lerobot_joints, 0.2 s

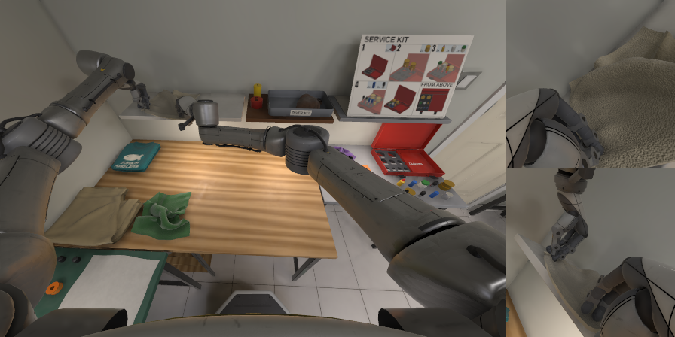R joints 80 3 -78 55 13 -28 74, 786 295 334, 42 35 -83, 64 53 55, 33, tips 15 26 135, 25 75 136, 6 76 136, -11 70 131. L joints 67 52 -43 52 63 -62 3, 855 495 348, 3 10 -99, -100 9 -2, 0, tips 20 -55 128, 24 -60 135, 6 -52 132, -11 -55 132. Torso joints 820. Base. Head 0 48. Camera 135 3 736, 66 0 -75, 0 -100 0
{"right_j1.pos": 79.6, "right_j2.pos": 3.0, "right_j3.pos": -78.0, "right_j4.pos": 54.5, "right_j5.pos": 12.8, "right_j6.pos": -27.7, "right_j7.pos": 74.4, "right_grip.pos": 32, "right_thumb_x.pos": 14.5, "right_thumb_y.pos": 26.2, "right_thumb_z.pos": 134.6, "right_index_x.pos": 25.2, "right_index_y.pos": 74.7, "right_index_z.pos": 135.6, "right_middle_x.pos": 6.1, "right_middle_y.pos": 75.8, "right_middle_z.pos": 135.9, "right_ring_x.pos": -11.1, "right_ring_y.pos": 69.9, "right_ring_z.pos": 131.4, "left_j1.pos": 67.0, "left_j2.pos": 51.5, "left_j3.pos": -42.8, "left_j4.pos": 52.1, "left_j5.pos": 63.1, "left_j6.pos": -62.4, "left_j7.pos": 3.3, "left_grip.pos": 0, "left_thumb_x.pos": 19.8, "left_thumb_y.pos": -54.9, "left_thumb_z.pos": 128.1, "left_index_x.pos": 24.2, "left_index_y.pos": -60.0, "left_index_z.pos": 135.3, "left_middle_x.pos": 5.6, "left_middle_y.pos": -52.4, "left_middle_z.pos": 131.6, "left_ring_x.pos": -11.0, "left_ring_y.pos": -55.0, "left_ring_z.pos": 131.8, "t1.pos": 819.7, "forward.pos": 0.0, "left.pos": 0.0, "turn_left.pos": 0.0, "pan.pos": -0.1, "tilt.pos": 48.1}

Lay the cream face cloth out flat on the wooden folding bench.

{"right_j1.pos": 80.0, "right_j2.pos": 2.6, "right_j3.pos": -78.2, "right_j4.pos": 53.6, "right_j5.pos": 13.6, "right_j6.pos": -27.3, "right_j7.pos": 74.0, "right_grip.pos": 21, "right_thumb_x.pos": 15.5, "right_thumb_y.pos": 32.2, "right_thumb_z.pos": 134.6, "right_index_x.pos": 25.1, "right_index_y.pos": 69.3, "right_index_z.pos": 135.8, "right_middle_x.pos": 6.1, "right_middle_y.pos": 69.8, "right_middle_z.pos": 135.9, "right_ring_x.pos": -11.1, "right_ring_y.pos": 64.9, "right_ring_z.pos": 131.4, "left_j1.pos": 67.1, "left_j2.pos": 51.3, "left_j3.pos": -42.9, "left_j4.pos": 51.4, "left_j5.pos": 63.2, "left_j6.pos": -62.3, "left_j7.pos": 3.0, "left_grip.pos": 0, "left_thumb_x.pos": 22.6, "left_thumb_y.pos": -79.6, "left_thumb_z.pos": 113.4, "left_index_x.pos": 20.2, "left_index_y.pos": -34.0, "left_index_z.pos": 122.3, "left_middle_x.pos": 5.4, "left_middle_y.pos": -47.4, "left_middle_z.pos": 128.9, "left_ring_x.pos": -11.0, "left_ring_y.pos": -53.0, "left_ring_z.pos": 130.8, "t1.pos": 819.4, "forward.pos": 0.0, "left.pos": 0.0, "turn_left.pos": 0.0, "pan.pos": 0.0, "tilt.pos": 48.0}
